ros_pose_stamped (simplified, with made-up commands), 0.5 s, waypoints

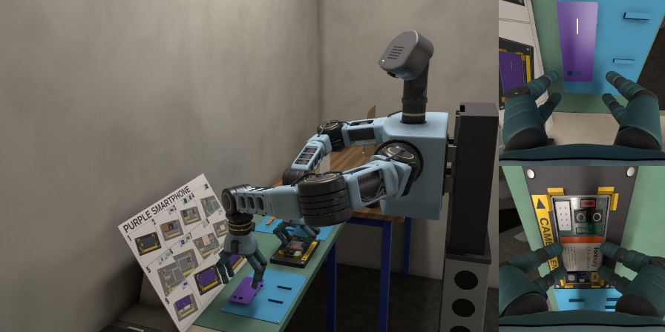R 382 22 824, 0 0 -100, 100 -1 0, 42, tips 19 -29 114, 19 29 114, -19 29 114, -19 -29 114. L 427 342 874, 0 0 -100, -100 -4 0, 63, tips 19 40 131, 19 -40 131, -19 -40 131, -19 40 131. Base. Camera -43 1345 1512, 38 -88 -29, -92 -39 -4
right_pose: {position: {x: 0.3815, y: 0.0218, z: 0.8236}, orientation: {x: -0.712, y: -0.702, z: 0.000, w: 0.000}}
right_gripper: {position: 0.0422}
right_thumb: {thumb_x: 0.0186, thumb_y: -0.0294, thumb_z: 0.1142}
right_index: {index_x: 0.0186, index_y: 0.0291, index_z: 0.1142}
right_middle: {middle_x: -0.0186, middle_y: 0.0291, middle_z: 0.1142}
right_ring: {ring_x: -0.0186, ring_y: -0.0290, ring_z: 0.1143}
left_pose: {position: {x: 0.4274, y: 0.3421, z: 0.8736}, orientation: {x: -0.720, y: 0.694, z: -0.003, w: 0.001}}
left_gripper: {position: 0.0634}
left_thumb: {thumb_x: 0.0186, thumb_y: 0.0401, thumb_z: 0.1309}
left_index: {index_x: 0.0186, index_y: -0.0395, index_z: 0.1311}
left_middle: {middle_x: -0.0186, middle_y: -0.0396, middle_z: 0.1311}
left_ring: {ring_x: -0.0186, ring_y: 0.0398, ring_z: 0.1311}
base: {forward: 0.0000, left: 0.0000, turn_left: 0.000}

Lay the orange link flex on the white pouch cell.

right_pose: {position: {x: 0.4008, y: -0.0013, z: 0.8379}, orientation: {x: -0.712, y: -0.702, z: 0.000, w: 0.001}}
right_gripper: {position: 0.0257}
right_thumb: {thumb_x: 0.0186, thumb_y: -0.0203, thumb_z: 0.1097}
right_index: {index_x: 0.0186, index_y: 0.0209, index_z: 0.1093}
right_middle: {middle_x: -0.0186, middle_y: 0.0210, middle_z: 0.1094}
right_ring: {ring_x: -0.0186, ring_y: -0.0206, ring_z: 0.1096}
left_pose: {position: {x: 0.4274, y: 0.3422, z: 0.8735}, orientation: {x: -0.720, y: 0.694, z: -0.003, w: 0.001}}
left_gripper: {position: 0.0639}
left_thumb: {thumb_x: 0.0186, thumb_y: 0.0395, thumb_z: 0.1309}
left_index: {index_x: 0.0186, index_y: -0.0391, index_z: 0.1311}
left_middle: {middle_x: -0.0186, middle_y: -0.0392, middle_z: 0.1310}
left_ring: {ring_x: -0.0186, ring_y: 0.0394, ring_z: 0.1310}
base: {forward: -0.0001, left: 0.0001, turn_left: 0.000}
